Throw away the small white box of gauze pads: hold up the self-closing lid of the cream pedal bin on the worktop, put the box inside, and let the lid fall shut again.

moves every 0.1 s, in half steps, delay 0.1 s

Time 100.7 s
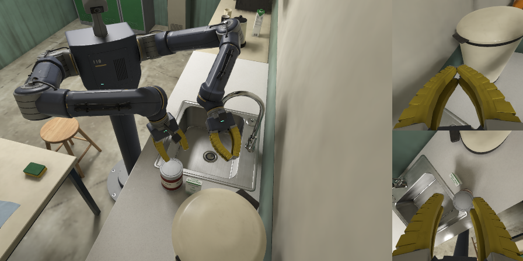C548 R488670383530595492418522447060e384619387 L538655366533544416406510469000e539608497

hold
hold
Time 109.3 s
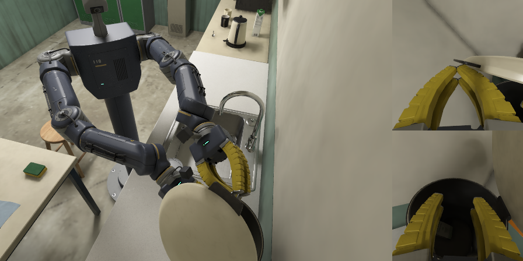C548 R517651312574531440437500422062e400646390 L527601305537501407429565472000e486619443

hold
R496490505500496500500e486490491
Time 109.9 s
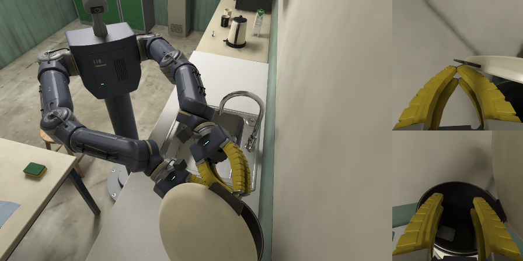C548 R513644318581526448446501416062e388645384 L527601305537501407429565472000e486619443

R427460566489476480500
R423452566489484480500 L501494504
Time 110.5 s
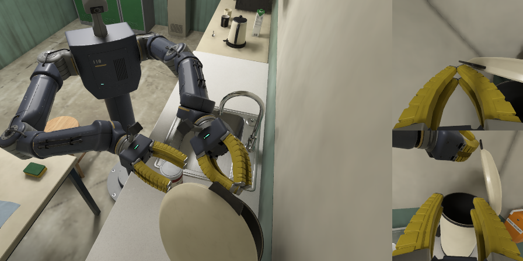C548 R492626335588505452452500412062e360654375 L527596310538500407429565472000e493610450

R475466505499508497500 L487474569
R485480502500506500500 L481478576502500501540
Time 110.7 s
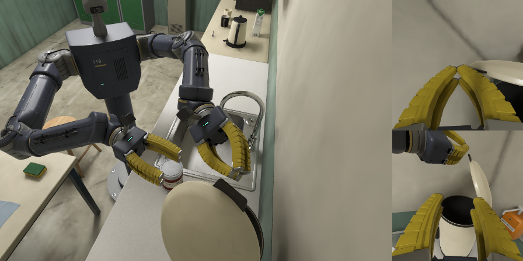C548 R489623336587504450450500413062e359654375 L526593316538500407430565471000e497605454

R492488500 L478484571502500501540
L479490561502502501540e534456561
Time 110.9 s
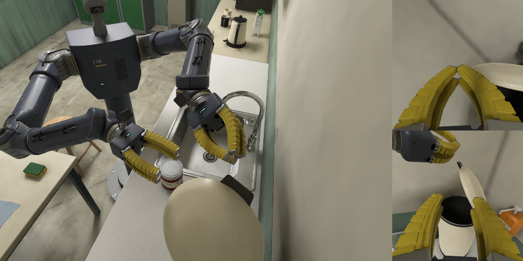C548 R488621336586504448448500414062e358652375 L523591326538500408430565471000e507595466

L485496543501502503540
L489498528502500501540
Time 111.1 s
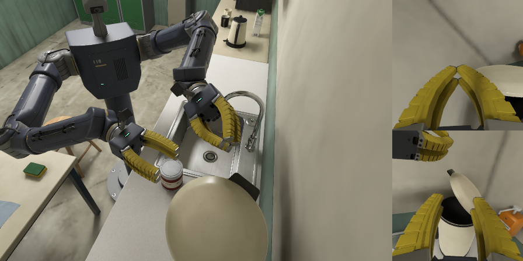C548 R488621336586504448448500414062e358652375 L522590330537500407429565472001e508593469

L495500511502500501540
L499502502500500500540
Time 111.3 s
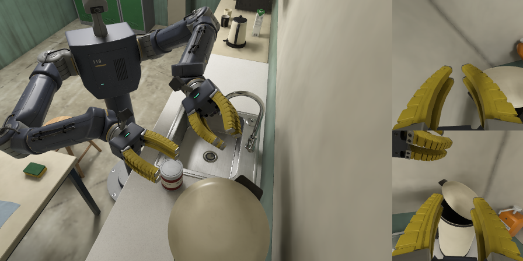C548 R488621336586504448448500414062e358652375 L521590333537501407429565472026e510591473

L503502499500500500540
L502502501500500500540
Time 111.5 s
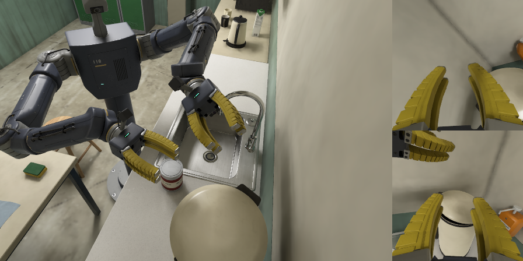C548 R488621336586504448448500414062e358652375 L521590333537501407429565472060e510591473

L500500500500500500540
L500500500500500500536
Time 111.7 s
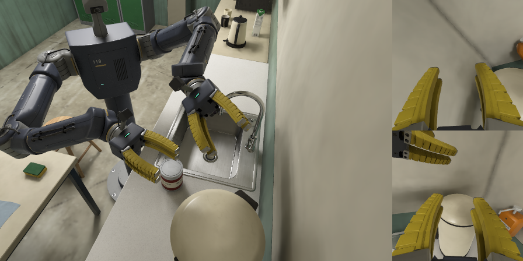C548 R488621336586504448448500414062e358652375 L521590333537501407429565472081e510591473

hold
hold
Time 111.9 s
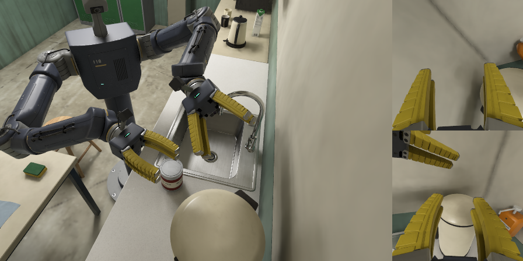C548 R488621336586504448448500414062e358652375 L521590333537501407429565472110e510591473

hold
hold
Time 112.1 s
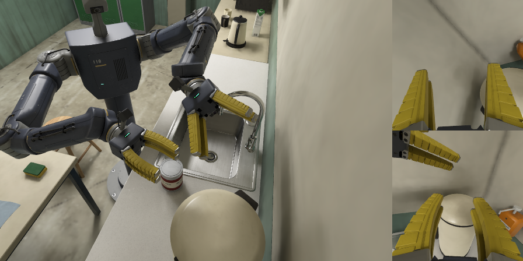C548 R488621336586504448448500414062e358652375 L521590333537501407429565472110e510591473

hold
hold
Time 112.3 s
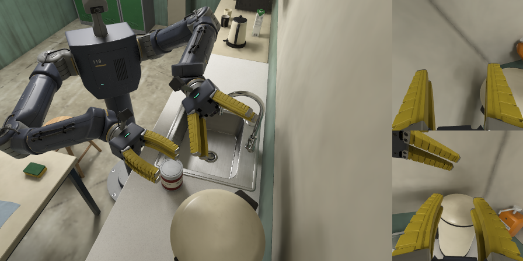C548 R488621336586504448448500414062e358652375 L521590333537501407429565472110e510591473

hold
hold
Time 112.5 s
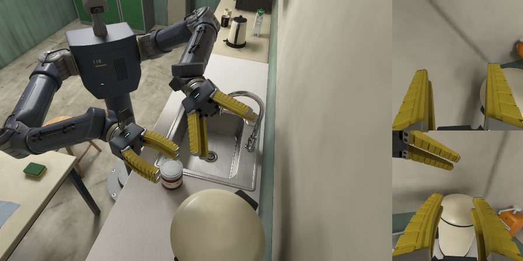C548 R488621336586504448448500414062e358652375 L521590333537501407429565472110e510591473

hold
hold
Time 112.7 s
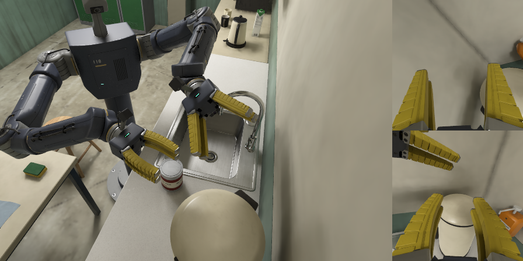C548 R488621336586504448448500414062e358652375 L521590333537501407429565472110e510591473

done
